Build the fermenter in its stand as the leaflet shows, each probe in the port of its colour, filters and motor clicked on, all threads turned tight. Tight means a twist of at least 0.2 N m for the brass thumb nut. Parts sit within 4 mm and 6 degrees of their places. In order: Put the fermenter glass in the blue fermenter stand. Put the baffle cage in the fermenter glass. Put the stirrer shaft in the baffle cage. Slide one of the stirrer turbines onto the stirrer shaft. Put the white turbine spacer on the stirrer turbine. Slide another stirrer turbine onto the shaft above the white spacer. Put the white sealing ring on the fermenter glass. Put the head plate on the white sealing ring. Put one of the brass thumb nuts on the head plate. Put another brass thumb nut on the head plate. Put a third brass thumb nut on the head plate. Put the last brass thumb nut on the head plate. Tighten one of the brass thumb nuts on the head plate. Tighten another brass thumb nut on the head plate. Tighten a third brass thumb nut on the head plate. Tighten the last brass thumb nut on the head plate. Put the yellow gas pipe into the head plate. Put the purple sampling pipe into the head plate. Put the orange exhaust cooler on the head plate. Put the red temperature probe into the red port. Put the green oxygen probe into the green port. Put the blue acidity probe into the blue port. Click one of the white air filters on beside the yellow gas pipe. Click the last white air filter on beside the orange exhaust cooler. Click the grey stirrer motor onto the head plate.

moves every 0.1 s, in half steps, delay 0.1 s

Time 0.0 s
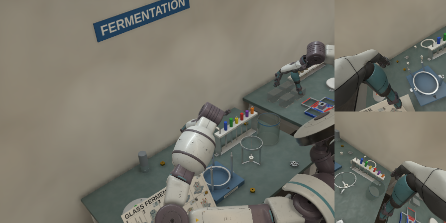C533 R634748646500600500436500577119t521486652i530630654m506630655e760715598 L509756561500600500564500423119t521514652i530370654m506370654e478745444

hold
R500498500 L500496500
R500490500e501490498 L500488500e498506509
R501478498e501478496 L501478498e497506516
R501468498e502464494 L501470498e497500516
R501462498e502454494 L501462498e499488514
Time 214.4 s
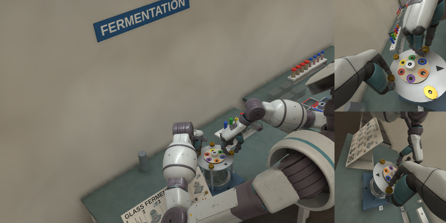C533 R549793584499600501403499478013t520534652i524581654m509554583e682772597 L509794589501600501486501401012t521464652i523418654m509446584e487768454

R499500502497402500500t500499501m500500503 L501500498500400503500t500502500m500500503
R497504500498398499500i499500501 L501496498500398503500
R497506500498408499500t501500501i499502501m500501509 L501494498500408503500t500500501i499499501m500500508
R499504502496448499500t502504500i500499501 L501498498t500497501i500502501
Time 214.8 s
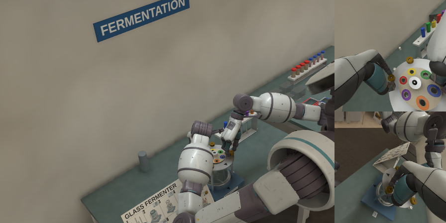C533 R549793584499600500438499421014t520533653i523582655m509554587e671766603 L509793589501600502551501414014t521466653i523417654m509446588e496777459

R500500500498500499500t501501500i500499500 L500504500499500504500i500503501
R503500500498552499500t502513497i502487497m499500500 L500506500499550504500t500499500i500502500
R502500497500584500500t503528491i504473491m500500496 L500502500499584502500t501489497i501511497m500500498
R502500497500598500500t505541483i507461482e568528471 L497498500500600500500t500498500i500503500m500499500
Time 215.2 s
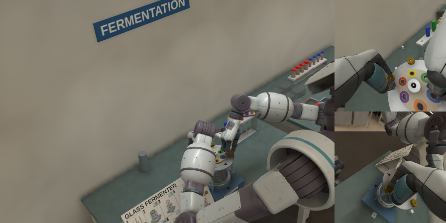C533 R549794584499600499421499439008t520538652i523579654m508554591e676768602 L509794589499600501529501404009t521463653i523420655m509446592e492774456

R501500498502600501500m500500496 L497498500501602498500t500499500i500504499
R501500498500598503500t508537485i507465484m500500496 L499498502501598496500t501491498i502512497m500500498
R501500498500596503500t510532488i504470488m500500496 L499498502501596496500t501486496i503516495m500501496
R501500498502596501500t510527491i503475491m500500496e488560450 L500498503500598497500t501489497i502513496e489472547
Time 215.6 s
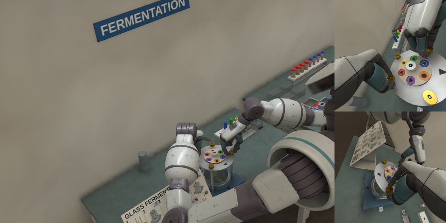C533 R549794584499600499400499503007t517539652i524577654m509555585e684775595 L509794589500600502462501408008t521462653i523420655m509446590e484764456

R501500498503598500500t509523493i503480493m500500496 L502498501500600497500t501491498i502511497m500500496
R500500497503602500500t507516496i501486496m500500496 L502496501498602496500m500500496
R500500497503602500500t505512497i501490497 L502496501500602497500
R498500496504570501500t502506499i501495499m500500501 L502494501498568499500t501495499i501505499m500501500
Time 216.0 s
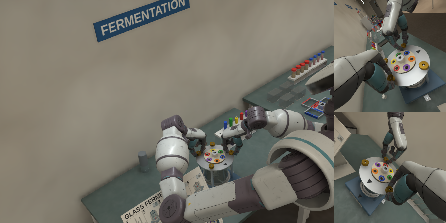C533 R550793584499600500425499567009t520537653i523578654m509555580e674788583 L509794590501600502411502455008t521463653i524421655m509446585e484759471

R498498496504522501500t499501500i500501500 L500492500498520499500t501500500i499500500m500500503
R498496499503468500500t500501500m500500502 L501494498497466500500i499499500
R500494500501426498500t500501500 L500500497499426502500t500500499i500499500
R500492500501406498500t501501499i500501500 L500504497500406500500t500501500i500499500
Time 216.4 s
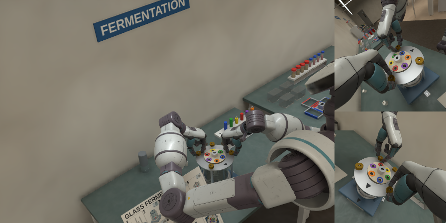C533 R549793583499600502418498557012t519535653i523580654m509555582e676786585 L509793590501600501417501444011t521464653i523419655m509446588e484759468

R500494503499402502500t500500499i500501500 L500504497500402500500t500502500i500498500
R498498503497404500500t500498499i500502500 L498502499502402501500t500502500
R499500504497404500500 L498502499503404500500
R499500502497404500500t500498500 L500502497503404500500
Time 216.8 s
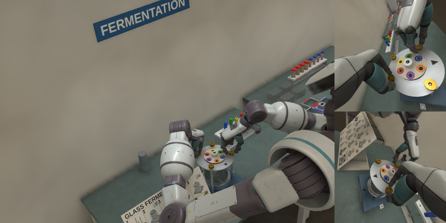C533 R549792584499600502400499493014t519534652i523582655m509555583e683773596 L509794589501600500471501404014t521466653i523417655m509446588e484764455

R499500502496402499500t500498500m500500503 L501500498502402501500t500501500m500500502
R499500502496402499500t501499501m500500506 L503498500503400502500
R498504503496398499500t502499501m500500503 L503496500502396504500m500500502
R499506502497410500500t502502500i500499500m500500507 L501494498502410504500t500498500i500504500m500500503
